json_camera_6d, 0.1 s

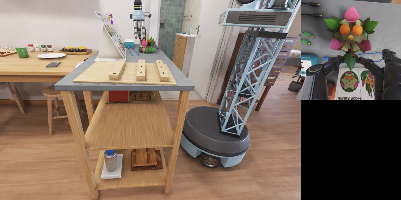R -89 -528 1136, 2 87 49, 11 49 -87, 43, tips 0 -35 175, 30 99 175, 0 31 177, -30 108 170. Base. Camera 1072, 5 -87 -48
{"arm": {"position": [-0.089, -0.528, 1.136], "rotation": [0.994, -0.073, 0.086, 0.110, 0.486, -0.867], "gripper": 0.043, "thumb": [0.000, -0.035, 0.175], "index": [0.030, 0.099, 0.175], "middle": [0.000, 0.031, 0.177], "ring": [-0.030, 0.108, 0.170]}, "base": [0.000, 0.000, 0.000]}

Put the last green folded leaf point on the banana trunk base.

{"arm": {"position": [-0.088, -0.526, 1.138], "rotation": [0.994, -0.071, 0.085, 0.109, 0.489, -0.866], "gripper": 0.028, "thumb": [0.000, -0.024, 0.172], "index": [0.030, 0.099, 0.175], "middle": [0.000, 0.015, 0.173], "ring": [-0.030, 0.108, 0.170]}, "base": [0.000, 0.000, 0.000]}
